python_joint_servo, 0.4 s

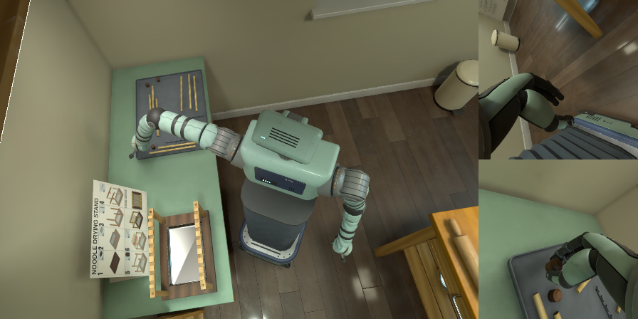R joints -19 92 -58 66 77 -31 135, -4 -790 862, 1 0 -100, -50 -87 0, 14, tips 12 27 103, 19 54 107, 3 54 105. L joints -12 16 -10 46 38 -68 148, 39 354 555, 5 -40 -92, 79 -55 28, 30, tips 13 -18 104, 17 -61 105, 3 -60 105. Torso joints 369. Base. Camera 457 67 2300, -36 -21 -91, -37 93 -6
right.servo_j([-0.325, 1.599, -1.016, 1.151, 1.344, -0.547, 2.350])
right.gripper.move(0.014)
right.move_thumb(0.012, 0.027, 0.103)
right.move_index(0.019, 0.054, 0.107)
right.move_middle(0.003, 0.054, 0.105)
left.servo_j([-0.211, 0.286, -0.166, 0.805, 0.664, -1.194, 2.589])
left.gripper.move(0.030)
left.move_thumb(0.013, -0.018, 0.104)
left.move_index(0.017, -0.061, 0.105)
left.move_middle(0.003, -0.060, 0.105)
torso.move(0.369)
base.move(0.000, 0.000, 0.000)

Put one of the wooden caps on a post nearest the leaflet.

right.servo_j([-0.335, 1.672, -1.008, 1.249, 1.364, -0.549, 2.345])
right.gripper.move(0.000)
right.move_thumb(0.014, 0.038, 0.099)
right.move_index(0.017, 0.043, 0.103)
left.servo_j([-0.209, 0.286, -0.166, 0.802, 0.665, -1.193, 2.586])
